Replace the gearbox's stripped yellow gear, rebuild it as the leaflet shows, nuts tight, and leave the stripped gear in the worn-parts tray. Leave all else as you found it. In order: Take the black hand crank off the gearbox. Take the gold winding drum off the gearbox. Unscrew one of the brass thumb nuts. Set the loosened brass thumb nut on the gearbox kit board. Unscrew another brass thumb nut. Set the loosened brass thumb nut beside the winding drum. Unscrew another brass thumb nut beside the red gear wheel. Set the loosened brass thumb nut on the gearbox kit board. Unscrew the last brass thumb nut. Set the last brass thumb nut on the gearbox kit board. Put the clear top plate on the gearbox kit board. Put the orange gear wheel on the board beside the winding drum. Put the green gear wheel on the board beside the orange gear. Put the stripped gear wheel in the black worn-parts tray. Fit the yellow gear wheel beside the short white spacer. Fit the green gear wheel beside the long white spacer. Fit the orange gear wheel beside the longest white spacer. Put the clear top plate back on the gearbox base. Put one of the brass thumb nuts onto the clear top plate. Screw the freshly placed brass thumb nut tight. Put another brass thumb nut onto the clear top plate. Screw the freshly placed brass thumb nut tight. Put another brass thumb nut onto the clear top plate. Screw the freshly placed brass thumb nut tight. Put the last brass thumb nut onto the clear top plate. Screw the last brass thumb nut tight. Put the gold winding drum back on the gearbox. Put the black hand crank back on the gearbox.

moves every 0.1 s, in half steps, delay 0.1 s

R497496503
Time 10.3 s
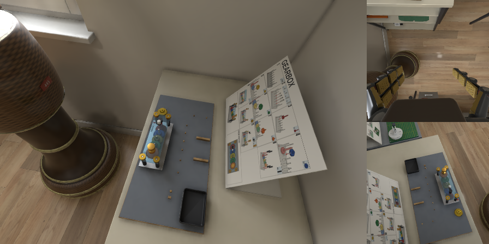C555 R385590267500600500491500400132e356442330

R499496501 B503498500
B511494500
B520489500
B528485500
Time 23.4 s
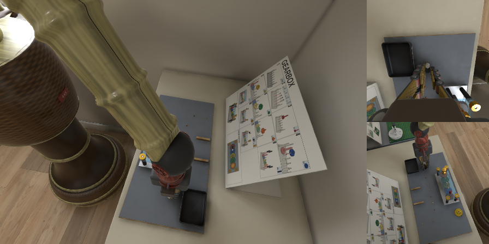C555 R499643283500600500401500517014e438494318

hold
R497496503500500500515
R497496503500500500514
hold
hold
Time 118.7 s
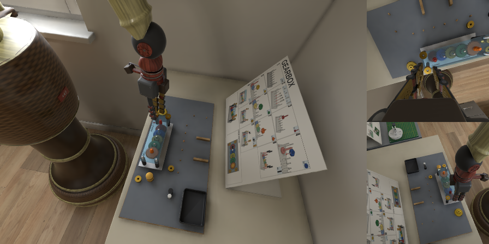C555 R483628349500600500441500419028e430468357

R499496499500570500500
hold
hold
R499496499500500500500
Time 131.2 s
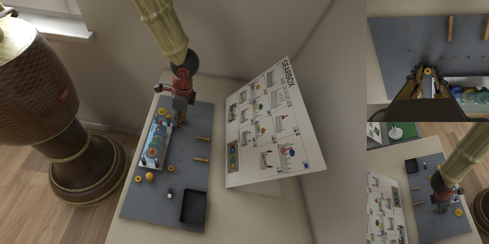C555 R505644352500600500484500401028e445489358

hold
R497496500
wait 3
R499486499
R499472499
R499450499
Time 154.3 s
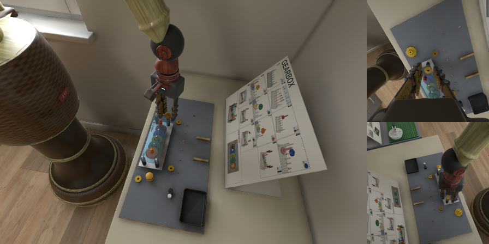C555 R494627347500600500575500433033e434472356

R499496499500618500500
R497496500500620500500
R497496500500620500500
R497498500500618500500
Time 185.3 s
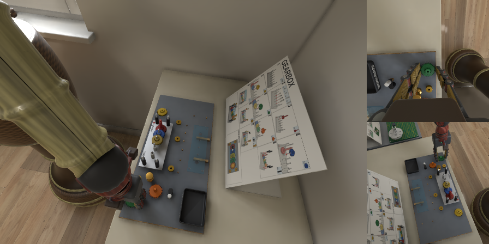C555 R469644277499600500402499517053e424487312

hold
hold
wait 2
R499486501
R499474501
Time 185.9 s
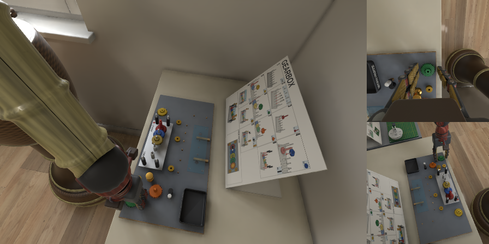C555 R469644277499600500402499517055e424486312

R499456501
R497442505500500500475
R501432507
R503432516
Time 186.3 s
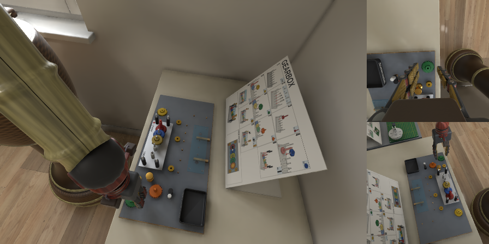C555 R469634277500600500402500517055e421478315

R508440533
R514452552
R520470571
R528484588
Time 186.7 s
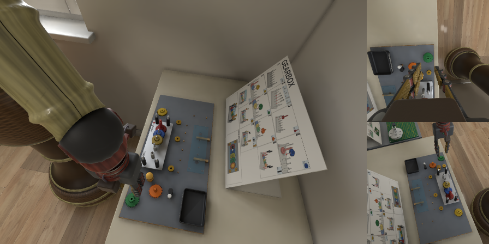C555 R472623285500600500402500517030e420470323

R531494604
R534498612
R531500609
R528502601
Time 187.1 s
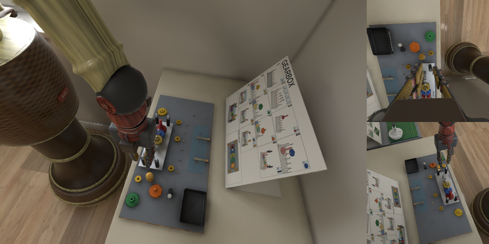C555 R479622308499600499402499517030e424468336

R522504582
R519504563
R513502542
R506502524
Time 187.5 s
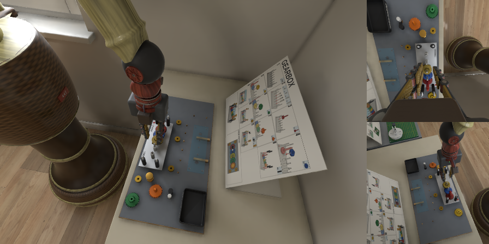C555 R484624324499600499402499517030e428468344

R501500510
hold
hold
hold
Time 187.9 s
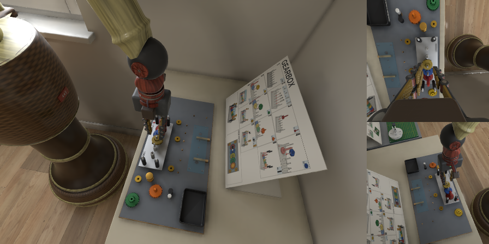C555 R485624326499600500401499517030e428469345

R499496501
hold
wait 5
R499498499
hold
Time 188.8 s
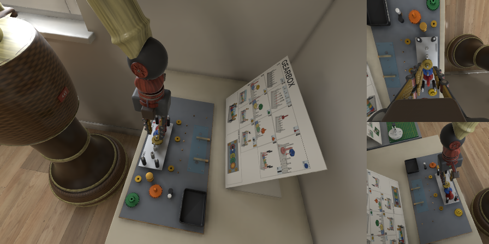C555 R485624327499600500402499517030e428469344

R497496500
hold
hold
R497502500
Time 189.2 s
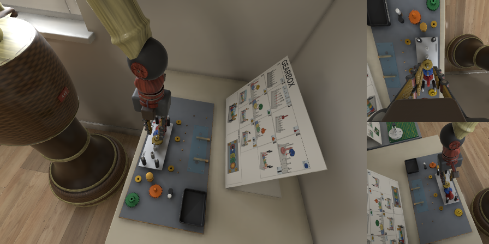C555 R485624326499600500402499517030e428468344

R497510500
R497520500
R499526501
R499530501
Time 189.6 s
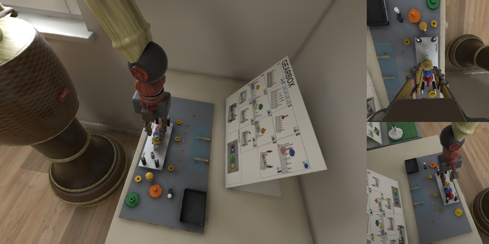C555 R485628326499600500402499517030e430472344

R497530500
R497522500
R497512500499498499483
R499502501
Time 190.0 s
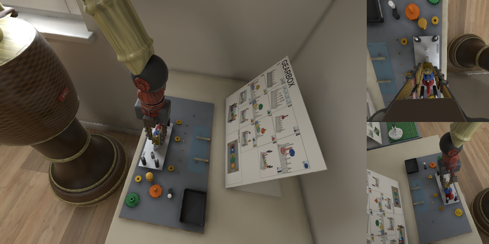C555 R485634326499600500401499517030e432476343

hold
hold
hold
hold
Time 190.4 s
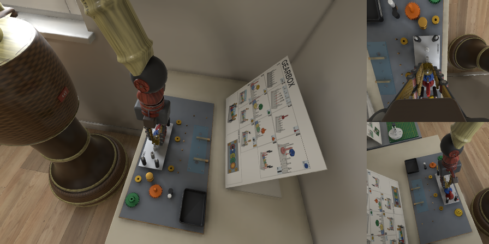C555 R485634326500600500401500516021e432476343

hold
hold
R497496500501500499493
hold
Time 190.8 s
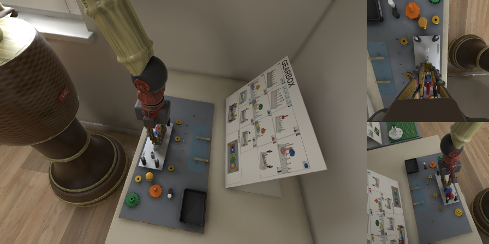C555 R485634326500600500401500516018e432475343

R497496500500500500500
hold
hold
hold
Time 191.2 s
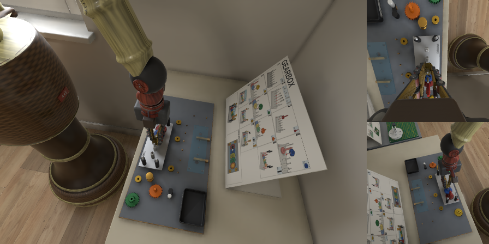C555 R485634326500600500401500517017e432475343

hold
R499486501
R499474501
R499456501
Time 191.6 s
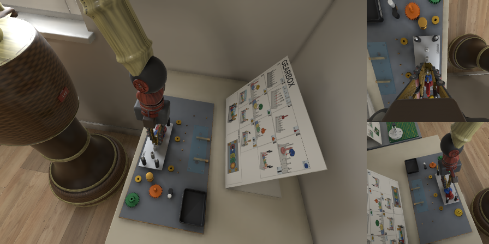C555 R485633326500600500401500517017e431474343

R500446500
R499452499
R502468496
R508484485
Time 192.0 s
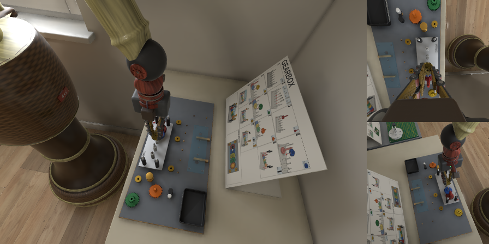C555 R485623326500600500401500517017e427468344

R517494471
R527498452
R536498433
R547498415
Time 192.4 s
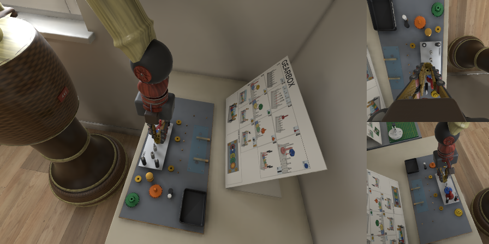C555 R490622318500600500401500517017e430471339

R556498401
R561500394
R561504391
R560516396
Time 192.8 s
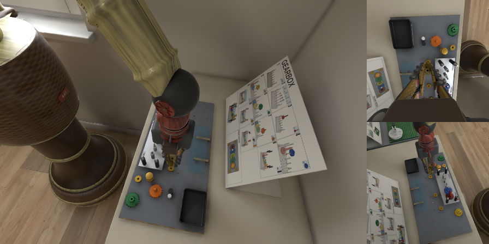C555 R503623296499600501401499517017e435483327

R555528405
R544538423
R534538440
R522530462
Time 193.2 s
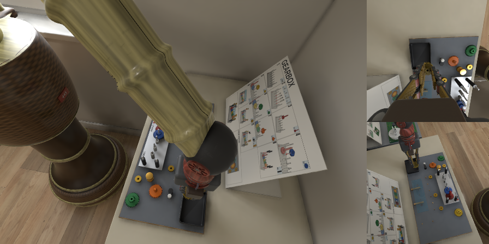C555 R514630276499600501401499517017e441500317

R511516479
R505504493
R500498500
hold
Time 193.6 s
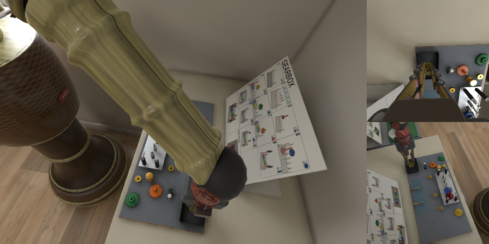C555 R517634272500600500401500517017e442505316

hold
hold
hold
R498496504
hold
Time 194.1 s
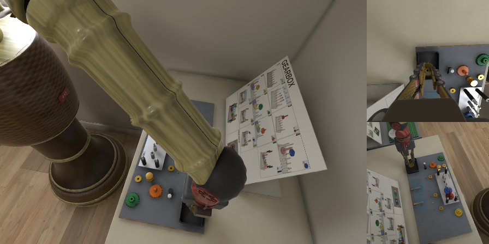C555 R517634272500600500401500517017e442505316

hold
hold
R499500501
R497508500
R496518498
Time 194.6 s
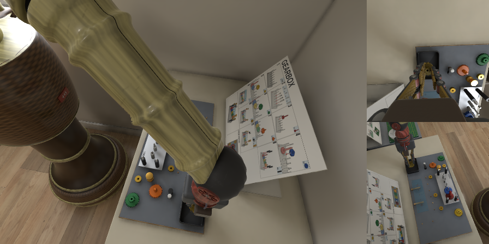C555 R517635272500600500401500517017e442506316

R497524500
R499520501
R499512501
R497502503
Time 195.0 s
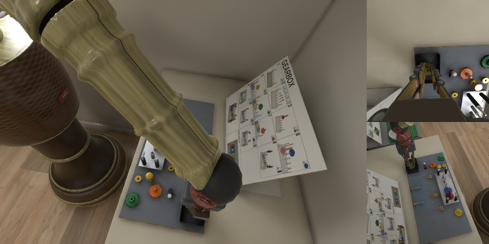C555 R517640271500600500401500517017e443510315

hold
hold
hold
R499498501500500500514
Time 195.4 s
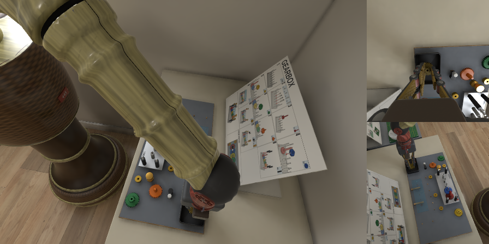C555 R517641271500600500401500517017e443510315

R499498501500500500512
hold
hold
hold
